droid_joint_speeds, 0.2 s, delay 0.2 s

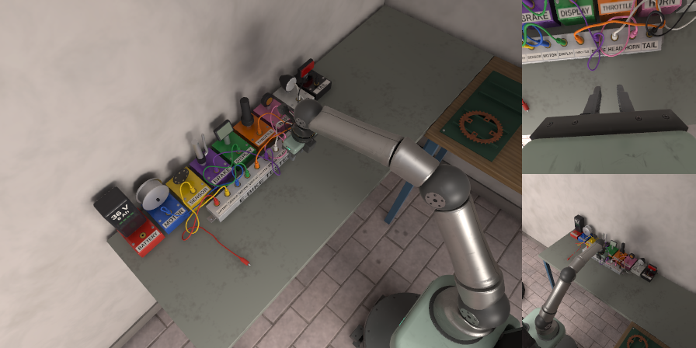R joints 10 35 16 65 -10 72 6, 683 -5 159, 17 0 -99, -1 -100 0, 28. Torso joints 400. Camera 277 479 1117, 39 -32 -86, -72 -69 -7

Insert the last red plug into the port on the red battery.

[0.00, 0.00, 0.00, 0.00, 0.00, 0.00, 0.00, 0.74, 0.000]
